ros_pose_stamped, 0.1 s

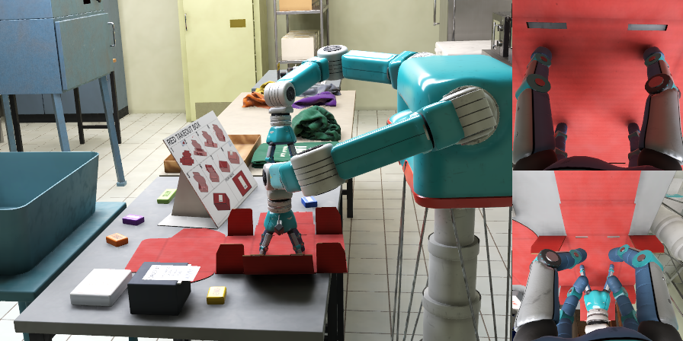R 436 -192 174, -1 21 -98, -71 69 16, 40, tips 0 -27 123, 27 0 123, 0 27 123, -26 0 123. L 434 32 13, 0 0 -100, 69 72 0, 126, tips 0 73 124, 73 0 124, 0 -73 123, -73 0 123. Base. Camera 333 1661 714, 9 -96 -28, -100 -8 -4
right_pose: {position: {x: 0.4363, y: -0.1922, z: 0.1737}, orientation: {x: -0.384, y: 0.917, z: 0.099, w: 0.035}}
right_gripper: {position: 0.0398}
right_thumb: {thumb_x: 0.0000, thumb_y: -0.0265, thumb_z: 0.1232}
right_index: {index_x: 0.0267, index_y: 0.0000, index_z: 0.1233}
right_middle: {middle_x: 0.0000, middle_y: 0.0267, middle_z: 0.1233}
right_ring: {ring_x: -0.0265, ring_y: 0.0000, ring_z: 0.1231}
left_pose: {position: {x: 0.4343, y: 0.0321, z: 0.0125}, orientation: {x: -0.372, y: -0.928, z: -0.001, w: 0.000}}
left_gripper: {position: 0.1261}
left_thumb: {thumb_x: 0.0000, thumb_y: 0.0725, thumb_z: 0.1236}
left_index: {index_x: 0.0727, index_y: 0.0000, index_z: 0.1237}
left_middle: {middle_x: 0.0000, middle_y: -0.0728, middle_z: 0.1232}
left_ring: {ring_x: -0.0727, ring_y: 0.0000, ring_z: 0.1231}
base: {forward: 0.0000, left: 0.0000, turn_left: 0.000}

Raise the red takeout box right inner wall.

right_pose: {position: {x: 0.4376, y: -0.2231, z: 0.1446}, orientation: {x: -0.383, y: 0.916, z: 0.108, w: 0.039}}
right_gripper: {position: 0.0402}
right_index: {index_x: 0.0265, index_y: 0.0000, index_z: 0.1235}
right_middle: {middle_x: 0.0000, middle_y: 0.0270, middle_z: 0.1234}
right_ring: {ring_x: -0.0262, ring_y: 0.0000, ring_z: 0.1231}
left_pose: {position: {x: 0.4326, y: 0.0323, z: -0.0010}, orientation: {x: -0.370, y: -0.929, z: 0.000, w: 0.001}}
left_gripper: {position: 0.1173}
left_thumb: {thumb_x: 0.0000, thumb_y: 0.0658, thumb_z: 0.1261}
left_index: {index_x: 0.0651, index_y: 0.0000, index_z: 0.1267}
left_middle: {middle_x: 0.0000, middle_y: -0.0694, middle_z: 0.1243}
left_ring: {ring_x: -0.0697, ring_y: 0.0000, ring_z: 0.1243}
base: {forward: -0.0002, left: 0.0000, turn_left: 0.000}
